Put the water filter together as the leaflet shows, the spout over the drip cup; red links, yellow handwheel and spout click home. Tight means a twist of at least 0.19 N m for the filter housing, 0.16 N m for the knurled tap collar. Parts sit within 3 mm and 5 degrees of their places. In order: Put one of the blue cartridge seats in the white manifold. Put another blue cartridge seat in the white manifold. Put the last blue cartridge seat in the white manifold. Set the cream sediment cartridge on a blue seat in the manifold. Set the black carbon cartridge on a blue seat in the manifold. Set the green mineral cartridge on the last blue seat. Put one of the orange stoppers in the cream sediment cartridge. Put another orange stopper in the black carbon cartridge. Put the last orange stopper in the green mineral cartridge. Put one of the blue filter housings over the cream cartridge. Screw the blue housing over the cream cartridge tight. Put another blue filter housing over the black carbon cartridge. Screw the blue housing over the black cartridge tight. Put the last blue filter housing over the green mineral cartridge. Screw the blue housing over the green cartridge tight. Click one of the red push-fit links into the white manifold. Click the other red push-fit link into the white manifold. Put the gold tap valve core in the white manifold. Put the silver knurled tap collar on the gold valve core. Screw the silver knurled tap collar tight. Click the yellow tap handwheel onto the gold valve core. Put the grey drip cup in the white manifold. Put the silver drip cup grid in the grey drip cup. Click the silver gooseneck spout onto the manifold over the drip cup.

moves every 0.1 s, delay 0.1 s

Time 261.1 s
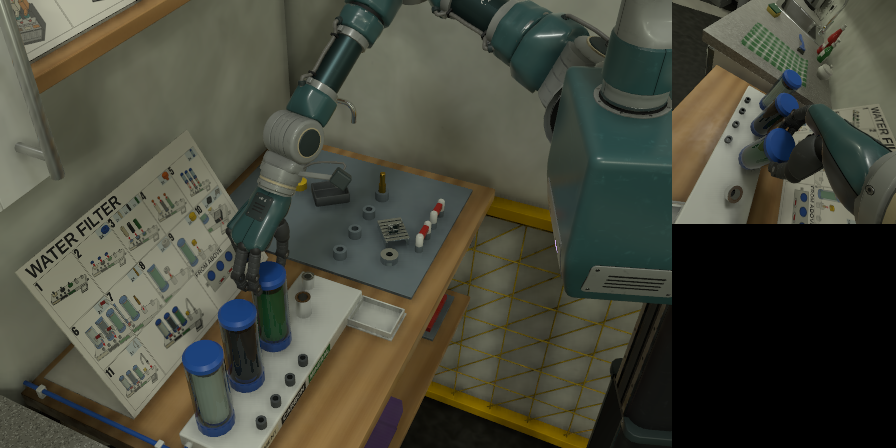C540 R469693455500600500438500421051t515514624i524580626m506578625r490542557l478541551e525592521

R503500498500512499500e498492496
R503500497500512499500e506514511
R502500498500513500500
R502499498500513500500
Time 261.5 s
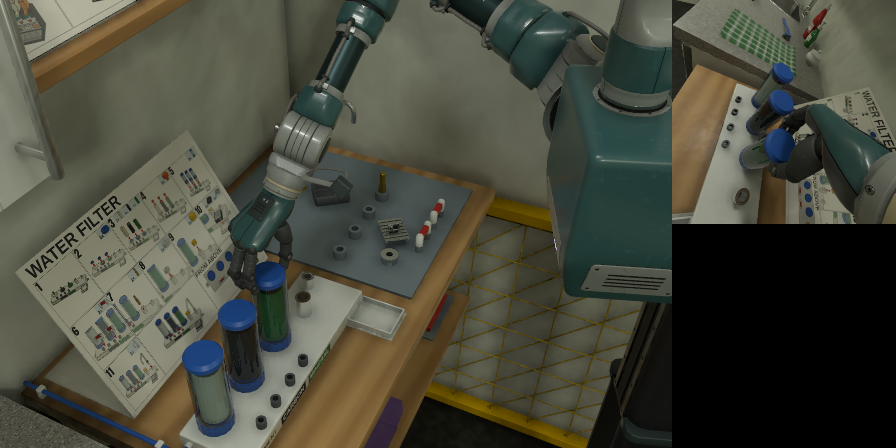C540 R469693455500600500426500433050t514513625i524579626m506578625r490542556l478542551e527595523

R502499498500513500500
R502500498501521500500
R502500498501534500500e502531506
R502500498500545500500t505522496r500501499
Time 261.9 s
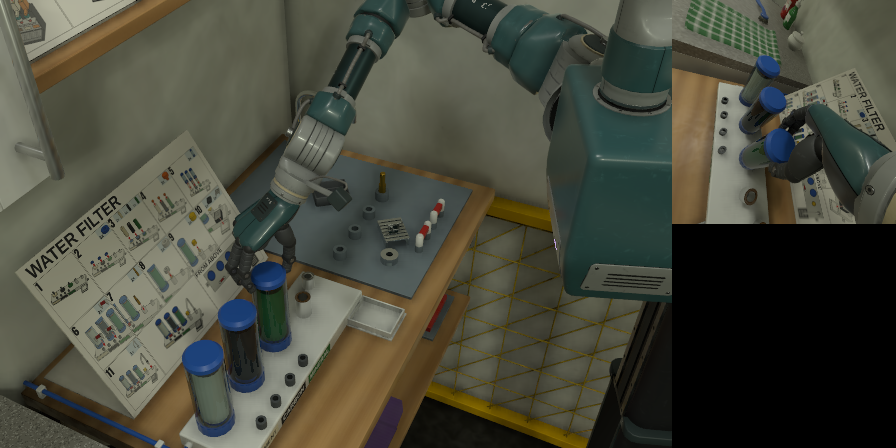C540 R469693455500600500408500460050t514514625i524580626m506579625r490542556l478542551e529606527

R502500498500552500500e481521486
R501500498500555500500
R501500497501556500500e466515468
R501500497501557499500
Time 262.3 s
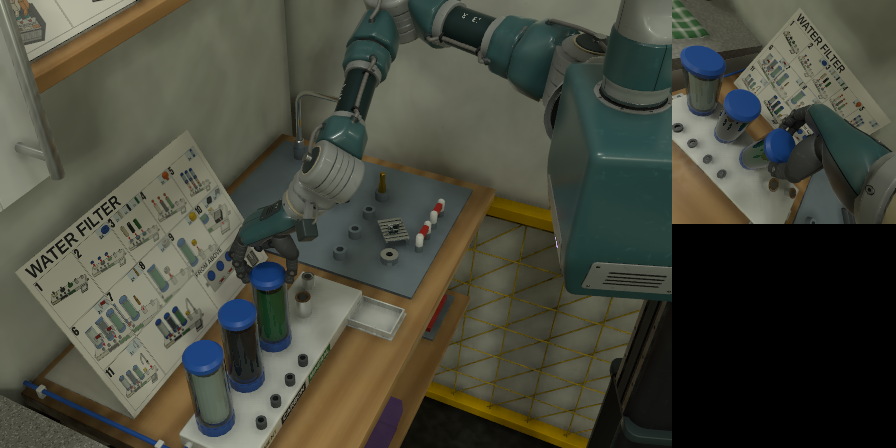C540 R469693455499600499403500525050t515514624i524580626m506578625r490543556l478542551e523612522

R501500497501557499500e470516464
R501500498501556499500e473512462
R501500498501556499500
R501500498501550499500e485516473
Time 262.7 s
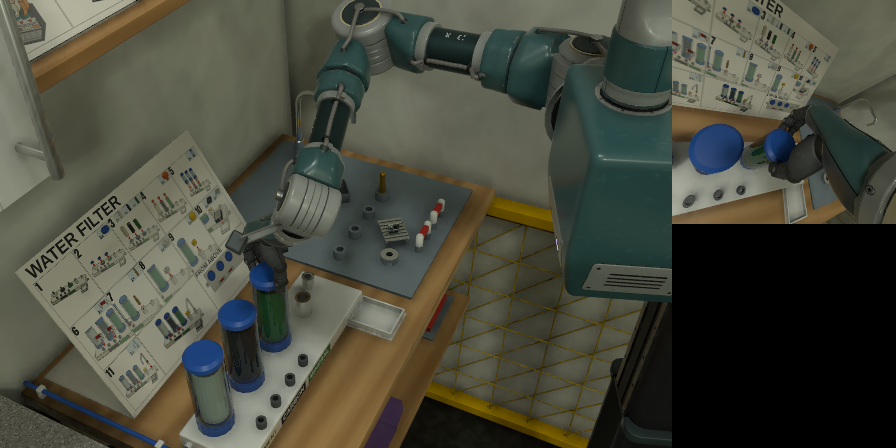C540 R470693454499600500451500587050t515514624i524580626m505579625r490543556l478542551e510618507

R501499498500530499500
hold
hold
R500499498500499499500t505519497m501491498
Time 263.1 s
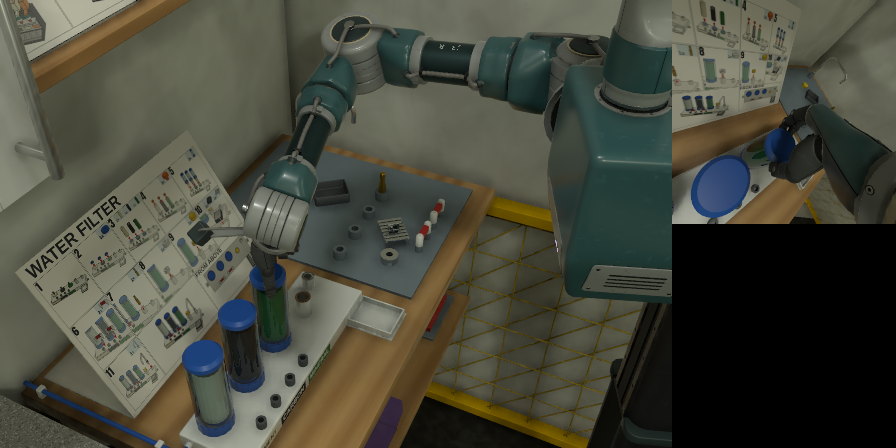C540 R470694454499600500485500599050t515514624i524580626m505579625r490543556l478542551e506622500

R500499498500498499500t502509499i499495499m500496499
R500499498500498499500t499500500i500501500m500501500
R500499498500497499500t499499500
R500499498500494499500t500498500i500501500m500501500
